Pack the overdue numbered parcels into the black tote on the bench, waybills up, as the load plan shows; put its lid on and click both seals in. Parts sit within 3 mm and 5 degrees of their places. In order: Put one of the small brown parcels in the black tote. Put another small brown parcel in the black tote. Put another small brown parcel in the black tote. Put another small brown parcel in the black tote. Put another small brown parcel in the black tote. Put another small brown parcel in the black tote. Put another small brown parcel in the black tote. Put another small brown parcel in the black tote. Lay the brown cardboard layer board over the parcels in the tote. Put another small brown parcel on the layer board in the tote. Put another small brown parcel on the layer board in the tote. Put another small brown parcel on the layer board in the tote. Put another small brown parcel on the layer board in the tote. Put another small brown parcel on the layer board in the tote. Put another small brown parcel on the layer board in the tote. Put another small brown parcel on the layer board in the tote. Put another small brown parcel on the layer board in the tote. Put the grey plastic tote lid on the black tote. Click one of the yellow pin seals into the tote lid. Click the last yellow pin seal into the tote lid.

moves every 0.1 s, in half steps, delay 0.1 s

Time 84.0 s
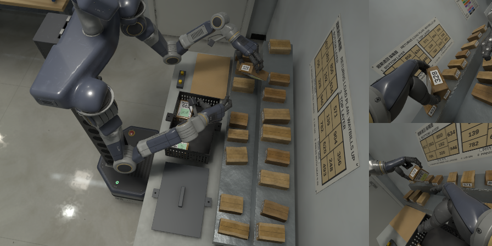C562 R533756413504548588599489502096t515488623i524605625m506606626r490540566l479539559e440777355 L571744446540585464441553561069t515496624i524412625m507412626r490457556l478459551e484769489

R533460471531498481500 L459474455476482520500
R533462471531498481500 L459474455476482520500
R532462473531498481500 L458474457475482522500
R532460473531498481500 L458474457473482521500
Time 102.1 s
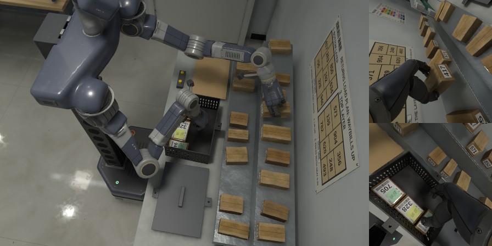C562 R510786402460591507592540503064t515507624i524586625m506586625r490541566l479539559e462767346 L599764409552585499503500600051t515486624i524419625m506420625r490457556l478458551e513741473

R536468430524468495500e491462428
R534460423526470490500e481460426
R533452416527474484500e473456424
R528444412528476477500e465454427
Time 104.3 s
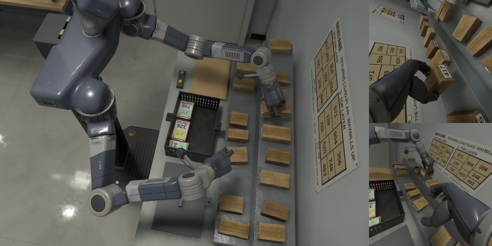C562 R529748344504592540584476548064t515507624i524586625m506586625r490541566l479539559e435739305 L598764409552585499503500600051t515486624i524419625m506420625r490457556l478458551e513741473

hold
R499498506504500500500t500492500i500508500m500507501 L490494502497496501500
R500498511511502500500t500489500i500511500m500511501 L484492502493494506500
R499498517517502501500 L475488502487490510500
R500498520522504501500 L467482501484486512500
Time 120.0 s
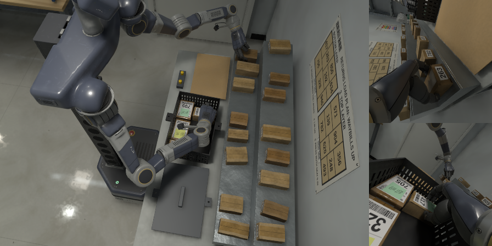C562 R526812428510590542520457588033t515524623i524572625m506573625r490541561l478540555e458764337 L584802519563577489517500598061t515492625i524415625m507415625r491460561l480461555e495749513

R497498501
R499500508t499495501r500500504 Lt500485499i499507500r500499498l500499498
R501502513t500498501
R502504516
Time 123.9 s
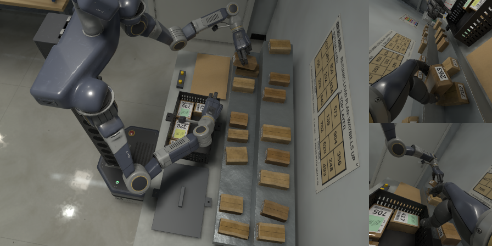C562 R530782422509580559537442573084t515498625i524597626m506597626r490540566l479539559e454762330 L575780490539589476498527596061t514492624i523415625m506415625r490457556l478458551e489760504

R517478462527518512500 L486472413477486527500
R518478460527518512500e473516512 L485472410479486528500
R518478460527520512500e475514511 L485472410479488528500
R515480461527520512500e476516515 L485474412477488527500
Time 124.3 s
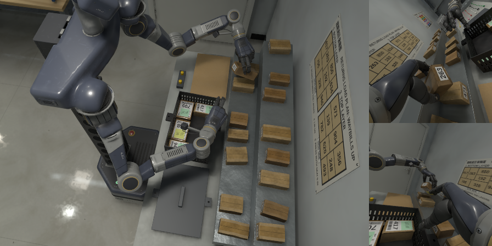C562 R535777414511567573552433553092t515492624i523597627m506602625r490540566l479539559e446767333 L573775470524590464481541589061t514492624i523415625m506415625r490457556l478458551e489763497

R515480461527518512500e477516518 L486472413477486527500
R515478461528518510500e480514520 L486474413477486527500
R517478462528518510500 L486474413477486527500
R517478462527520512500 L485474412478488530500
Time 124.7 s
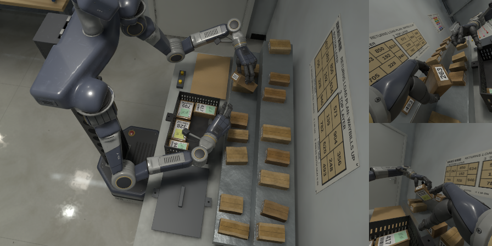C562 R539772406517552584565430530092t515492624i523597627m506602625r490540566l479539559e441770337 L570769450509586450464549579061t514492624i523415625m506415625r490457556l478458551e488766490

R515480463527520512500 L485474412479488528500
R515480463527518512500 L484474414477486527500
R516478463527518512500 L484474414477486527500
R516478463526520511500 L484476414477486527500
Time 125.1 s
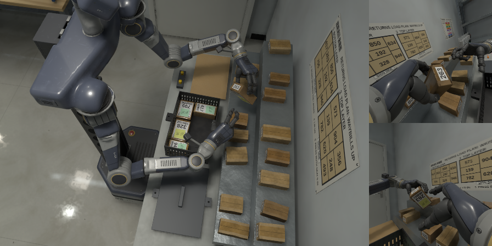C562 R543767398525535590574433506092t515492624i523597627m506602625r490540566l479539559e436773341 L566763430497577437445552566061t514492624i523415625m506415625r490457556l478458551e486769483

R516478465527520512500 L486476413479486528500
R514478464527518512500e490506513 L484476414479488528500t502485499m501507499
R514478464528518510500e491506511 L484476414477488527500
R516480465526520510500 L484478418480486526500
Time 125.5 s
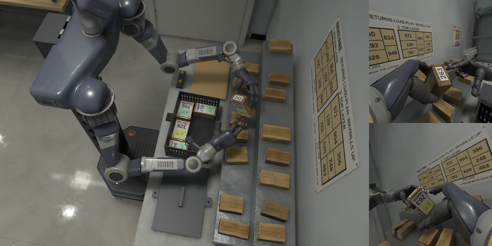C562 R548762390536520591579442482092t515492624i523597627m506602625r490540566l479539559e433775345 L563758410489564424429548551061t514492624i523415626m506415625r490457556l478458551e483771477

R515480467526518511500 L489486451486492516500
R513480471524516511500 L495492487
R507486484515510507500 L499498502
R502494495505506502500
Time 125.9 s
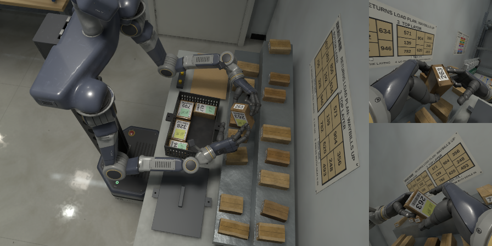C562 R552757382547505588580454461092t515492624i523597627m506602625r490540566l479539559e431776348 L561755399486555417421544542061t514492624i523415626m507415625r490457556l478458551e481772473

R498496499502502501500
hold
hold
hold
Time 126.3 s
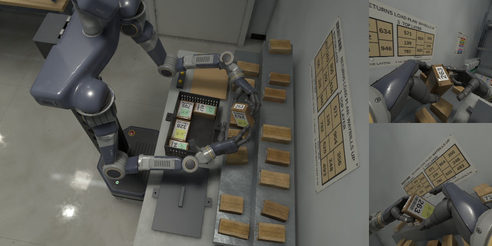C562 R553756381549504587579456457092t515492624i523597627m506602625r490540566l479539559e431777349 L562755399486555417421544542061t514492624i523415626m507415625r490457556l478458551e481772473

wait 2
R498500504 L498500505
hold
R497498503
hold
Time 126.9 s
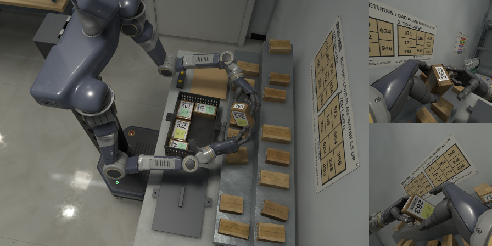C562 R553756381549504587579456458092t515492624i523597627m506602625r490540566l479539559e431777349 L562755399486555417421544542061t514492624i523415626m507415625r490457556l478458551e481772473

hold
R515504531504500495500t500504500i500503498m500495500
R532510556505500494500t500512500i500495498m500488500 Lt502486500m499507500
R529510552504500495500m500488500 L499498502i500506500m499506500
R516502529t500510499i500495498m500488500 Lt502487500
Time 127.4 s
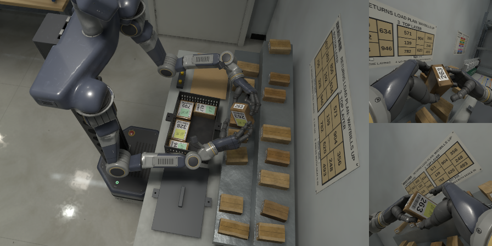C562 R556757387548500587578455457084t515497625i523596627m506596625r490540566l479539559e435777352 L561755399486555417421544542061t514492625i523415626m507415625r490457556l478458551e481772473

R503498512t500511500i501492499m500488500 Lt502487499
Rt500505500i500488500m500495500
R496498500t500502500i500499500m500499500
Rt500506500i500502500m500498499r500500499
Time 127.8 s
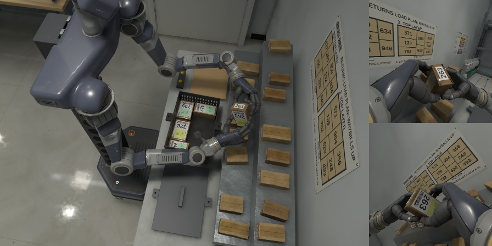C562 R559758391549499587578455456063t515507624i524586625m506585625r490540566l479539559e437777353 L562755399486555417421544542062t515492625i524415626m506415626r490457556l478458551e481772473

Rt500512499i500500501m500496499r500500497l500500498
Rt500513499i500496500m500494499
Rr500500497l501500497
Ri500495500m500492500r500500497 Lt500488499
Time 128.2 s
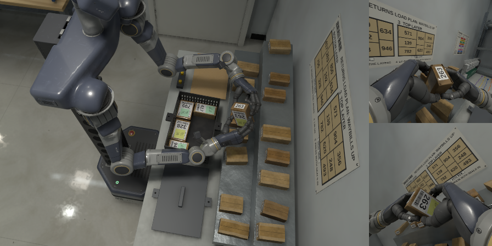C562 R559758391549499587578455456062t515509624i524587626m506586625r490540563l479539557e437777353 L562755399486555417421544542061t516492625i524415626m506415626r490457556l478458551e481772473

Rm500492499r500500497l501501498
Rt500512500r500500497l500500498
hold
Rr500501497l500500498
Lt500491500i500504500m500504500
Lt500497500i500501500m500501500
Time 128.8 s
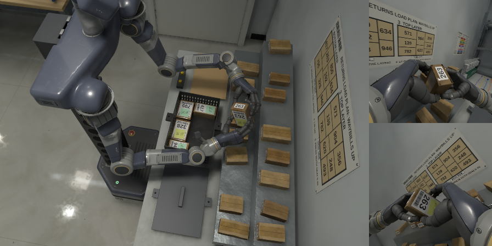C562 R559758391549499587578455456062t515509625i524586626m507585625r490541559l479540553e437777353 L562755399486555417421544542061t515492624i524415626m506415626r490457556l478458551e481772473

Rr499501498l500501498 Lt500501500i500499500m500499500
Lt500502500i500498500m500498500
Lt500503500i500497500m500497500
Rt501513499r500502499l500501499 Lt501504500i500496500m500496500
Lt500508500i500492500m500491500r500502504l500502504
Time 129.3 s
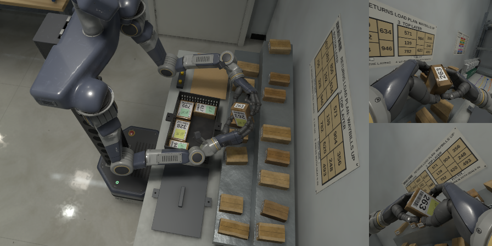C562 R559758391549499587578455456062t515509625i524586626m507585625r490542556l478541551e437777353 L562755399486554417421544542067t515495624i524412626m506412626r490457556l478458551e481772473

Ll500501503
Lr500502507l501502506
Lr500501504l500501503
L498498504r500500504l500500503
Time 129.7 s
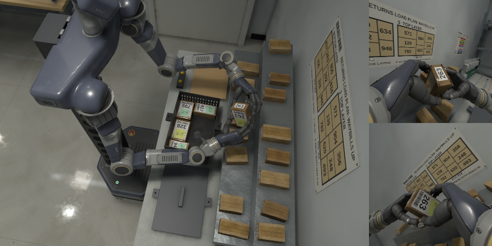C562 R559758391549499587578455456062t515509624i524586626m507585625r490543556l478542551e437777353 L562755399486555417421544542082t515502624i524405626m506404626r490459562l479460556e481772473

L505494522r500500502l500500502
L516488542r500500502
R496498498 L525484562r500500502
R493498497498498499500 L525482577l501500501
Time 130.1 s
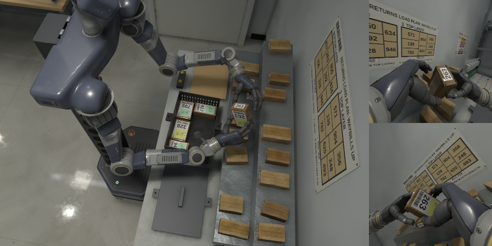C562 R558758391549499587578455456062t515509624i524586626m507585625r490543556l478542551e437777353 L564753405486555417421544542083t515502624i524405626m506404626r490459565l478461558e482771474

R486502502486492498500 L500486588505500498500r500501501
R478508510474484495500 L474490593509502495500e489504534
R475512513470480493500 L455494596509504495500l500500501
R474512515469480495500 L448496597511504496500
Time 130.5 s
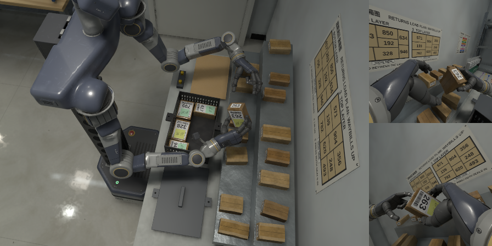C562 R555760392542510590580448469062t515509624i524586626m507585625r490543556l478542551e437776350 L563751425487558420422544544083t515502624i524405626m506404626r490460566l479461559e483771480

R476512515469480495500 L448496597511504496500
R476510515469480495500 L448496597511506494500
R476512515468480494500 L449496595511506494500
R475510517468480494500 L449496595511506496500
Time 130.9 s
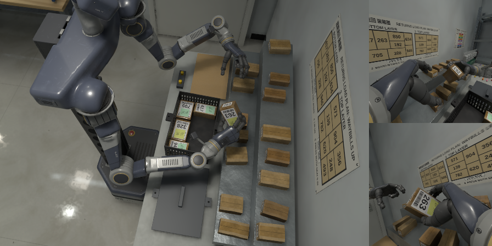C562 R550763396529530591580440494062t515509624i524586626m507585625r490543556l478542551e439773342 L552751446488565425425543550083t515502624i524405626m506404626r490460566l479461560e478773485

R475510517469480495500e518474455 L448496597511506496500
R475510517470478493500e520470456 L450498592509504495500
R475512517470478493500 L468498556506504496500
R475512517469480495500 L487498518
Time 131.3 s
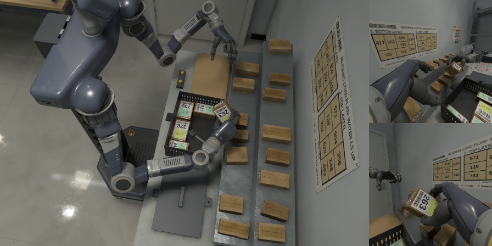C562 R544767399517550585576438521062t515509624i524586626m507585625r490543556l478542551e442768333 L541750466488570430428542554083t515502624i524405626m506404626r490460566l479461560e476773491

R475512517468480494500
R477510516468480494500
R475510517469480495500
R473510521470480493500e529464469
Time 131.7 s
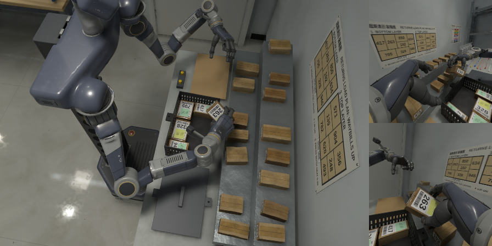C562 R539771402507568573568444546062t515509624i524586626m507585625r490543556l478542551e447761326 L541750467487571430428542556083t515502624i524405626m506404626r490460566l479461560e476772492

R473512521470480493500
R474512519469480495500
R474512519469480495500
R474512519469480495500
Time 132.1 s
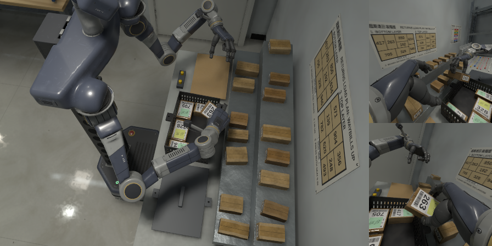C562 R533774406500583555557454568062t515509624i524586626m507585625r490543556l478542551e453754320 L541750467487571430428542556083t515502624i524405626m506404626r490460566l479461560e476773492

R473512521469480495500
R473512521470480493500e544452489
R473514521470480493500e546452494
R473514521469480495500
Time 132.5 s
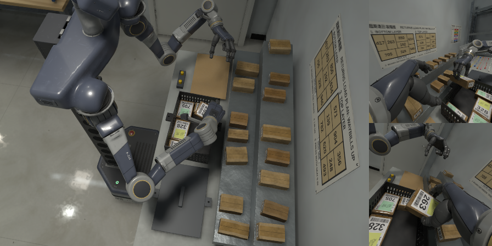C562 R528778410498594534544470585062t515509624i524586626m507585625r490543556l478542551e462744317 L541750467487571430428542556083t515502624i524405626m506404626r490460566l479461560e476773492

R473512521469480495500
R474514519470480493500
R477520518472482494500
R479532517476484496500
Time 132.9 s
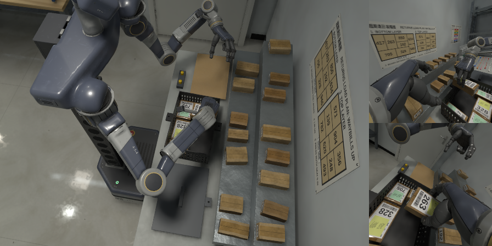C562 R522782413499599512529489595062t515509624i524586626m507585625r490543556l478542551e472735318 L541750467487571430428542556083t515502624i524405626m506404626r490460566l479461560e476773492

R488548512484488497500
R495564506490494498500e512514518
R500572504e503524517
R503570503e497530516
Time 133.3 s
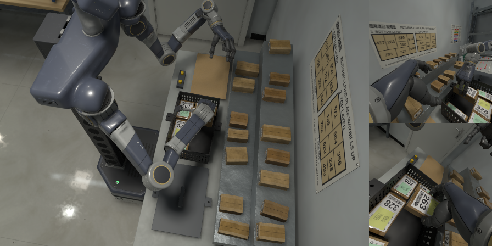C562 R521794415500600500522500598062t515509624i524586626m507585625r490543556l478542551e477734323 L541750467487571430428542556083t515502624i524405626m506404626r490460566l479461560e476773492

R502546501
R498520499
R498506499
hold
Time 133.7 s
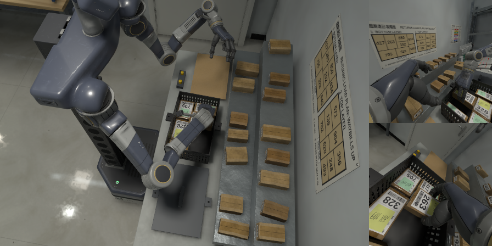C562 R521803416500600500522500598062t515509624i524586626m507585625r490543556l478542551e477739325 L541750467487571430428542556083t515502624i524405626m506404626r490460566l479461560e476773492

hold
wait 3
R499496497 L497498497
hold
hold
